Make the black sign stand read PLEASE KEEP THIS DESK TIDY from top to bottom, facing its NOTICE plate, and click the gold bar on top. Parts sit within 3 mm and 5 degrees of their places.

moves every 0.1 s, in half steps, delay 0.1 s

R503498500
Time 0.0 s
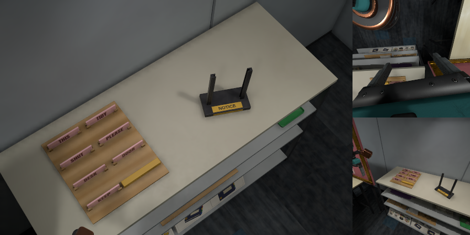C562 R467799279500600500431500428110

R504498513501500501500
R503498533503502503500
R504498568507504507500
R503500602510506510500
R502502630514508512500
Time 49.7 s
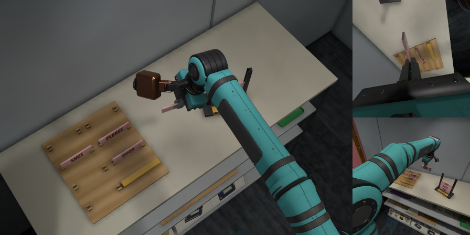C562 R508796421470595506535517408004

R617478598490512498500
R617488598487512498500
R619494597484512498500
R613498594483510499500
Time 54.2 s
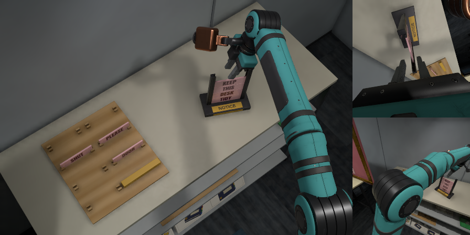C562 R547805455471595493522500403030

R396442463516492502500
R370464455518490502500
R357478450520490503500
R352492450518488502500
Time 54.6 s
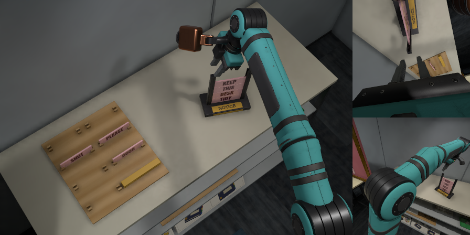C562 R532797450470596499526507404030

R350502449517488503500
R352516447513486502500
R353530449508484503500
R357544448504482502500
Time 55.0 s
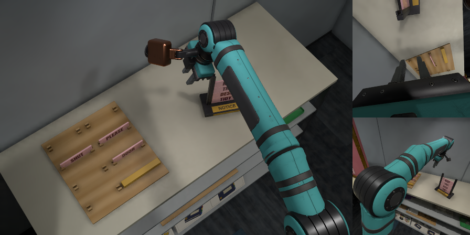C562 R510797443469595505532515407030

R360558448499482501500
R366570448496480501500
R369578448492480500500
R376586450489478500500
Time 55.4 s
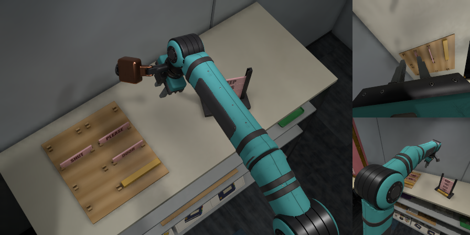C562 R489806435469595502541515410030

R380592448487478498500
R385598451484478498500
R388600451484480498500
R394602454483480497500
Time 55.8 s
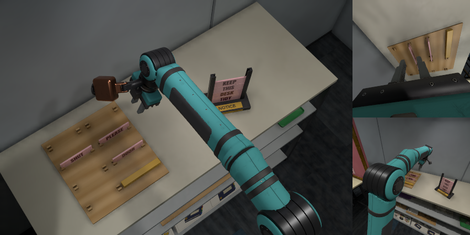C562 R471820427471595493551509414030

R401600459484482498500
R415588465487486498500
R432576471490490501500
R453556479494494500500
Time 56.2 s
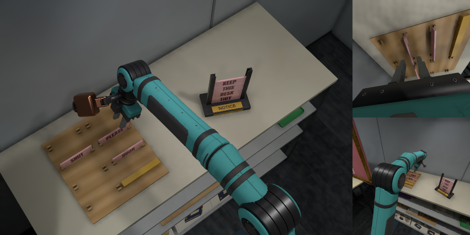C562 R456835421473595483559502419030

R469538485
R483520491
hold
hold
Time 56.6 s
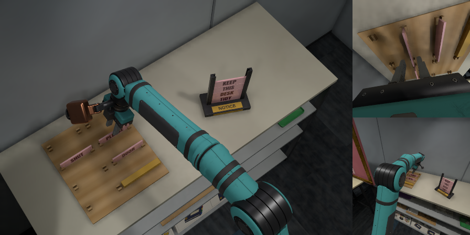C562 R451842419474595481560500420030

R499500499
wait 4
R503498500
hold
hold
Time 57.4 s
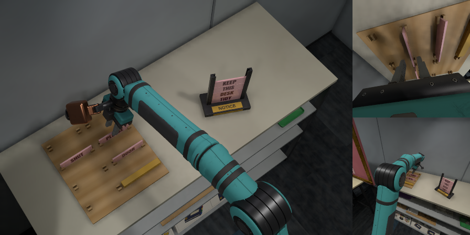C562 R451842419474595480560500420030

R503510500
R501524499
R501536499
R501542499
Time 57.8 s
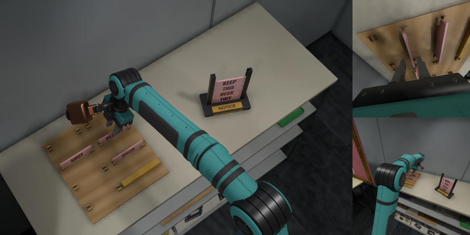C562 R451844419474595481560500420030

R501534499
R501524499
R501514499
hold
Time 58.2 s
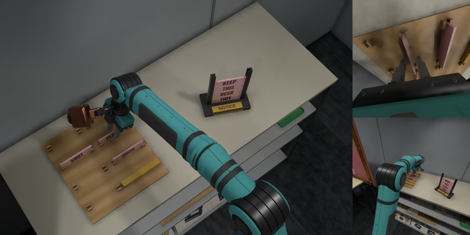C562 R451850419474595480560500420030

hold
R501498499500500500470
hold
hold
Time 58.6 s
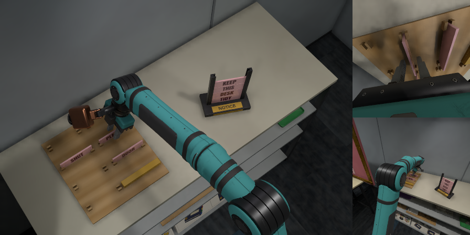C562 R451851419474595480560500420024

hold
hold
hold
R501476499
R501454499
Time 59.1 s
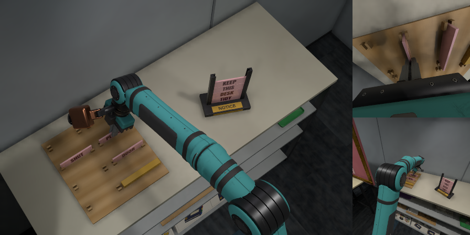C562 R451851419474595480560500420004

R507428502501500501500
R515412505501502501500
R528402509504504502500
R541398514507508502500
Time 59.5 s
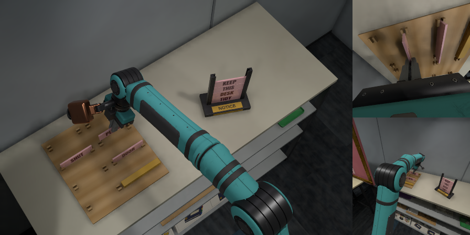C562 R452841420473594481560501420004

R559392522510512502500
R576390528513514502500
R592390534514518503500
R602394538514520503500
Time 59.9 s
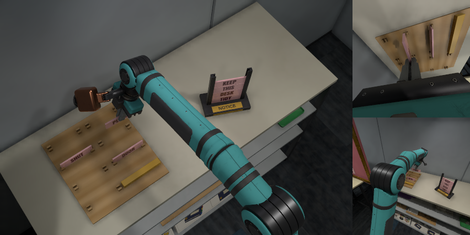C562 R461825423471595487555505417004

R608398539514520503500
R613402542516520502500
R618410543513520502500
R620414543513520502500
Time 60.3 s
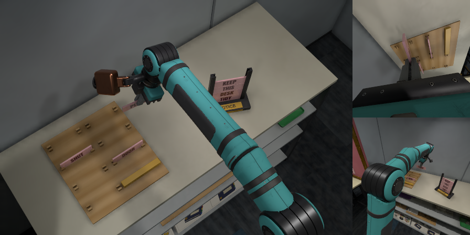C562 R476810430469595497546512412004

R626422543508520503500
R629430544506518500500
R632440544501516501500
R634448544499516499500
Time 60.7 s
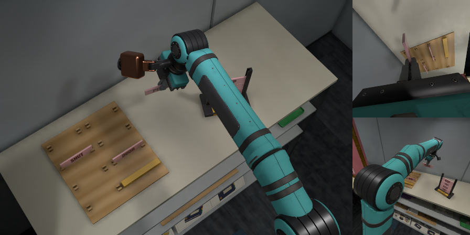C562 R495799437467594504537517408004

R639460545494514500500
R643472544490514498500
R644484543486512500500
R643492541484510498500
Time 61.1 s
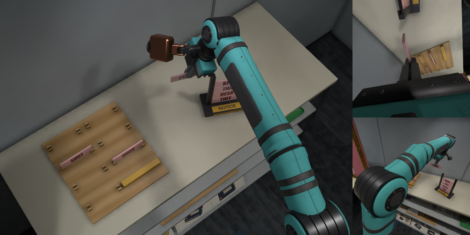C562 R516793445467594504530514406004

R636496540483510499500
R626500538484508498500
R611504533484508498500
R594508527486508500500
